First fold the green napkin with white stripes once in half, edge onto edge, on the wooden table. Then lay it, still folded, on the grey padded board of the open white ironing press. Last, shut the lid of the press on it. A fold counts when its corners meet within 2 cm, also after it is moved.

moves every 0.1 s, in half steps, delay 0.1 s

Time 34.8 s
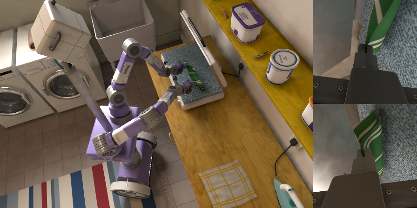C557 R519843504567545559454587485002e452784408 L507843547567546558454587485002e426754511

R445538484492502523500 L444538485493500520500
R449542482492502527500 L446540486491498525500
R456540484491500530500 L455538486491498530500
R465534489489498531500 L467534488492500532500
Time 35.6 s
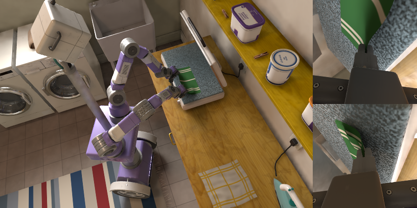C557 R502857499546572552426563476002e445774413 L489858542546572552427564476002e424751508

R490510498 L494510496498500510500
R496504500498500505500 L497504499
L498502501
hold
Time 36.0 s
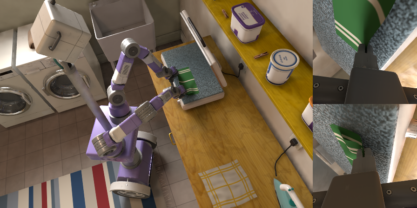C557 R500859498541576550422558476002e447776411 L488859541542575551423559475002e425751507

R500500500
hold
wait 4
R500500500500500500520 L500500500500500500520
hold
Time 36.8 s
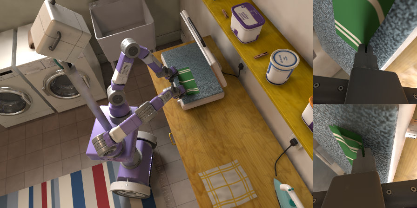C557 R500859498541576550422558476002e447776411 L488859541542575551423559475002e424751507

hold
hold
hold
hold
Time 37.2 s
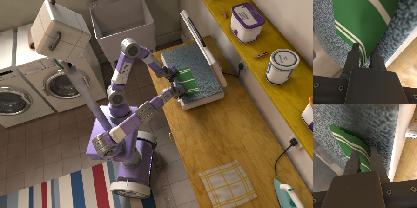C557 R500859498541576550422558476022e447776411 L488859541542575551423559475022e424751508

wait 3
R495490493 L495490493
R490480487 L490478487
R486468482 L484468483
R483464481 L483466481
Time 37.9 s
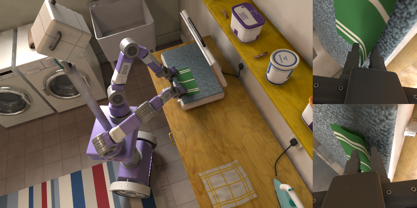C557 R499857497541576550422558476022e446774410 L487857540542575551423559475022e422749507

R488476486 L488478486
hold
L502500499
hold
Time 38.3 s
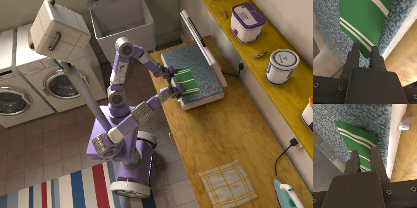C557 R497852494541576550422558476022e444769406 L484852537542575551423559475022e418746505

hold
hold
R497494484 L507472506500500500526
R493488464 L513442510499500498500
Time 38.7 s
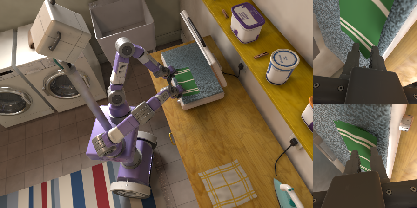C557 R497852494541576550422558476022e444769406 L485852537542575551423559475022e418746505

R490482450 L517420510
R488480444 L520410511501502497500
R490480439 L522402517500502496500
R488480436500500500500 L524398516500502496500
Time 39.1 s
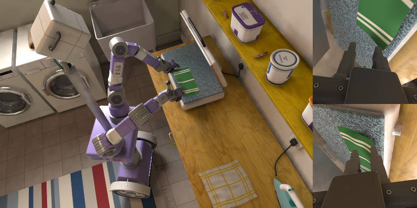C557 R495848484541576550422558476022e441763399 L488837540543575551424560476040e408742503

R486478430 L523396514501502497500
R486476430 L523398514501502497500
R488478429 L525398518500502496500
R488478429 L527398519500502496500
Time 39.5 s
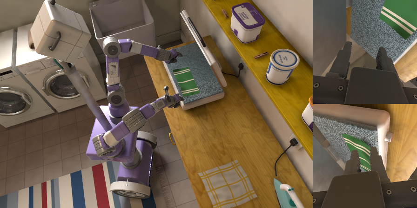C557 R492843470541576551422558476022e436756388 L493814543546573551426563477048e400740501

R486478430 L531398517498508490500
R486478430 L537400515493514483500
R487478432 L540400518491518478500
R487478432 L543400519490520476500
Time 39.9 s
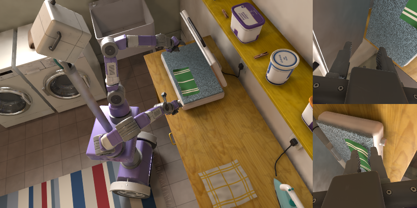C557 R489838455541576551422558476022e430751374 L500792546554571546429567479048e397739500

R487478434 L545402518489520474500
R488478436 L546406516489520474500
R490482441 L551426518491518478500
R492484449 L556454520493514483500
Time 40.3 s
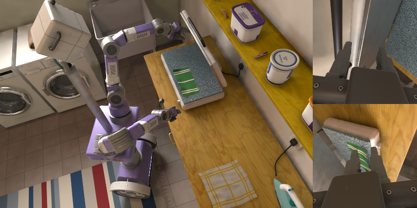C557 R486833440541576551422558476022e423750359 L509771550572563531440578482048e399740501

R493486457 L558494519496508491500
R493488464 L553522517
R494492470 L543528514499500498500
R495494478 L532524510
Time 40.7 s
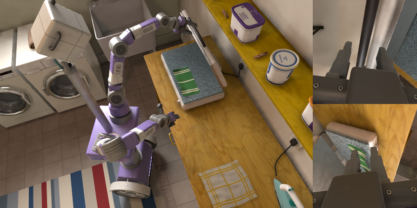C557 R484830430541576551422558476022e417751350 L521768554578558524444582484048e411743503

R497496488 L518514506
hold
hold
hold
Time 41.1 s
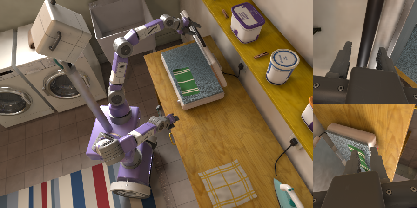C557 R484829427541576551422558476022e415751347 L525771556578558524445582483048e415745504

R502500499 L499500498500500500494
hold
L500500500500500500494
hold
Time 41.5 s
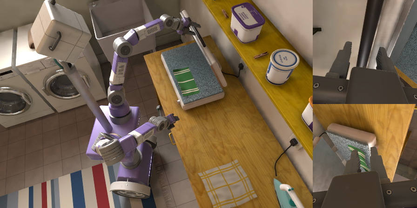C557 R484829427541576551422558476022e415751347 L525771555578557524445582483048e415745504

L500500500500500500494
L500500500
L500500500500500500494
hold
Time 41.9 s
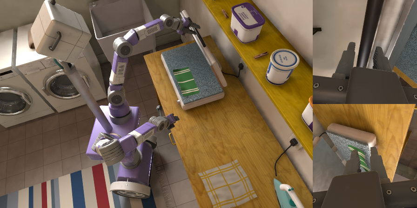C557 R484829427541576551422558476022e415751347 L525771555578557524445582483036e415745504

L500500500500500500494
hold
L500500500500500500494
hold
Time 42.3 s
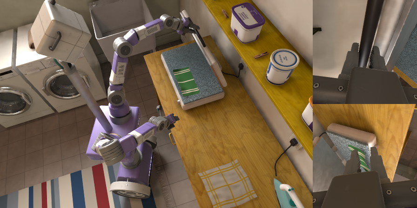C557 R484829427541576551422558476022e415751347 L525771555578557524445582483024e415745504

L500502500500500500494
hold
hold
hold
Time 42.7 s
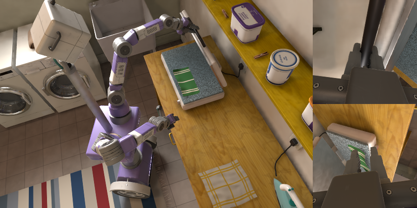C557 R484829427541576551422558476022e415751347 L525770555578557524445582483018e414745504

L487514495500500504494
L469524489499502507500
L452534483498502510500
R500500500 L439542480496500512500
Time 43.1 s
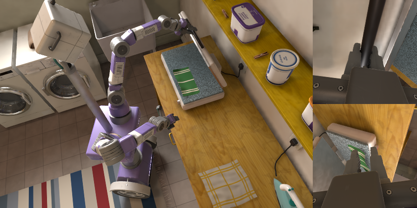C557 R484829427541576551422558476022e415751347 L520772554578559523444581483018e411743504

L430554477495500515500
L425562475496502517500
L422570474494502518500
L423576476494500518500
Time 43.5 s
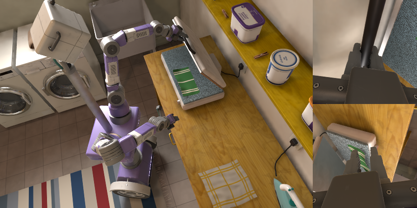C557 R483829427541576551422558476022e415751347 L505782549573565522438576481018e398740502

L427580476496500517500
L430584477496500517500
L435588480494502518500
L439590480494502518500
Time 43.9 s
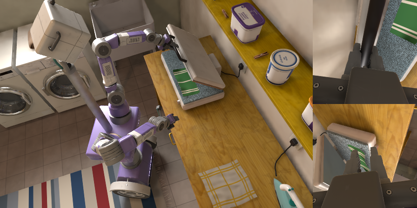C557 R483829427541576551422558476022e415751347 L489798544566573520431569479018e386739500

L445592482496500517500
L450594484496500517500
L455596486495502515500
L460598487495502515500
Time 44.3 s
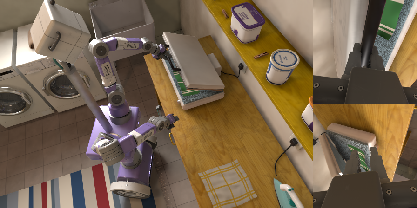C557 R483829427541576551422558476022e415751347 L477816540558580518424560476018e382739499

L465600489495500515500
L470598491497500514500
L475594493497500514500
L482586493496502512500
